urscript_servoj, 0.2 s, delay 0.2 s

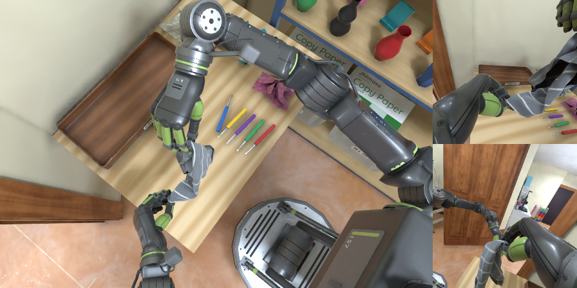R joints 94 11 -49 48 123 -96 -34, 497 11 384, -37 36 -86, 0 92 38, 0, tips 15 44 122, 22 56 125, 4 54 124, -12 51 122, -28 53 109. L joints 56 60 -51 119 68 -43 72, 496 117 199, 6 -77 -64, -100 -1 -8, 0, tips 15 -43 123, 20 -55 125, 5 -49 124, -13 -47 122, -28 -50 109. Torso joints 383. Base. Camera 375 97 933, 14 -21 -97, -81 -59 1
servoj([1.6443, 0.1908, -0.8527, 0.8350, 2.1552, -1.6751, -0.5855]) # right
rq_move(255) # right
set_thumb([0.015, 0.044, 0.122]) # right
set_index([0.022, 0.056, 0.125]) # right
set_middle([0.004, 0.054, 0.124]) # right
set_ring([-0.012, 0.051, 0.122]) # right
set_little([-0.028, 0.053, 0.109]) # right
servoj([0.9736, 1.0494, -0.8976, 2.0814, 1.1808, -0.7501, 1.2553]) # left
rq_move(255) # left
set_thumb([0.015, -0.043, 0.123]) # left
set_index([0.020, -0.055, 0.125]) # left
set_middle([0.005, -0.049, 0.124]) # left
set_ring([-0.013, -0.047, 0.122]) # left
set_little([-0.028, -0.050, 0.109]) # left
set_torso([0.383])
set_base([0.000, 0.000, 0.0000])

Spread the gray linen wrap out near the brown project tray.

servoj([1.5816, 0.2902, -0.8539, 0.9982, 2.1210, -1.5857, -0.4921]) # right
set_thumb([0.017, 0.051, 0.119]) # right
set_index([0.021, 0.049, 0.123]) # right
set_middle([0.004, 0.053, 0.124]) # right
set_ring([-0.013, 0.052, 0.122]) # right
set_little([-0.028, 0.054, 0.109]) # right
servoj([1.0192, 1.0526, -0.8911, 2.0751, 1.2051, -0.8005, 1.2248]) # left
set_thumb([0.016, -0.054, 0.120]) # left
set_index([0.020, -0.048, 0.123]) # left
set_middle([0.004, -0.047, 0.123]) # left
set_ring([-0.013, -0.048, 0.122]) # left
set_base([0.000, 0.000, 0.0002])
